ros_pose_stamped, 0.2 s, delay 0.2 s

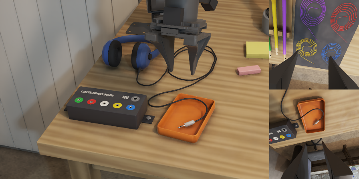R 423 -159 127, 36 -2 -93, 7 100 0, 38. L 397 294 114, -2 -1 -100, 1 100 -1, 75. Camera 1100 9 567, -76 -30 -57, -32 95 -8
right_pose: {position: {x: 0.4232, y: -0.1592, z: 0.1268}, orientation: {x: 0.033, y: 0.982, z: -0.005, w: 0.186}}
right_gripper: {position: 0.0378}
left_pose: {position: {x: 0.3972, y: 0.2943, z: 0.1137}, orientation: {x: -0.008, y: -1.000, z: 0.004, w: 0.009}}
left_gripper: {position: 0.0750}

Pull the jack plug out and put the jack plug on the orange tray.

finished: true
